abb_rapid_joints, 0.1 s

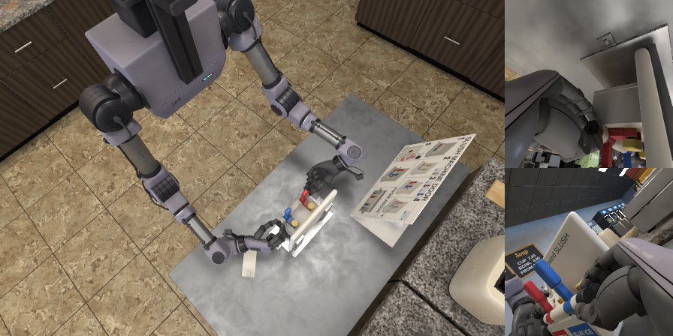R joints 10 6 60 118 -64 -41, 482 -56 962, -1 100 0, 96 1 27, 18, tips 15 29 124, 22 63 125, 5 63 125, -11 40 61, -27 37 56. L joints 25 7 63 62 -109 112, 481 125 960, 0 -100 0, 50 0 87, 17, tips 15 -30 124, 22 -63 125, 5 -63 125, -11 -40 62, -27 -38 55. Torso joints 619. Base. Camera 643 -246 2010, -34 25 -91, 71 70 -7
T_ROB_R: MoveAbsJ [9.5,5.8,60.2,118.2,-63.8,-40.9], vmax, fine, tool0;
T_ROB_R: g_MoveTo 18.2;
T_ROB_R: Set_thumb [15.2,29.4,124.2];
T_ROB_R: Set_index [21.9,62.6,124.8];
T_ROB_R: Set_middle [5.0,62.5,124.8];
T_ROB_R: Set_ring [-11.4,40.3,60.8];
T_ROB_R: Set_little [-27.1,37.5,55.7];
T_ROB_L: MoveAbsJ [25.5,7.0,63.5,62.2,-109.3,112.1], vmax, fine, tool0;
T_ROB_L: g_MoveTo 17.5;
T_ROB_L: Set_thumb [15.2,-30.1,124.3];
T_ROB_L: Set_index [21.8,-62.6,125.1];
T_ROB_L: Set_middle [5.0,-62.5,124.9];
T_ROB_L: Set_ring [-11.4,-40.0,61.7];
T_ROB_L: Set_little [-27.1,-37.5,55.4];
Set_torso [618.8];
Set_base [0.0,0.0,0.0];

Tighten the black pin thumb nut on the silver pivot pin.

T_ROB_R: MoveAbsJ [9.6,5.8,60.1,118.2,-63.8,-40.9], vmax, fine, tool0;
T_ROB_R: g_MoveTo 3.0;
T_ROB_R: Set_thumb [16.2,43.3,120.1];
T_ROB_R: Set_index [21.9,58.0,123.9];
T_ROB_R: Set_middle [5.0,56.5,122.8];
T_ROB_R: Set_ring [-11.4,40.4,58.5];
T_ROB_R: Set_little [-27.1,37.5,53.7];
T_ROB_L: MoveAbsJ [25.5,6.9,63.4,62.2,-109.3,112.1], vmax, fine, tool0;
T_ROB_L: g_MoveTo 2.6;
T_ROB_L: Set_thumb [15.9,-39.3,122.1];
T_ROB_L: Set_index [21.7,-58.6,124.5];
T_ROB_L: Set_middle [5.0,-57.8,123.7];
T_ROB_L: Set_ring [-11.4,-40.0,58.7];
T_ROB_L: Set_little [-27.1,-37.5,53.4];
Set_base [0.0,0.2,0.0];
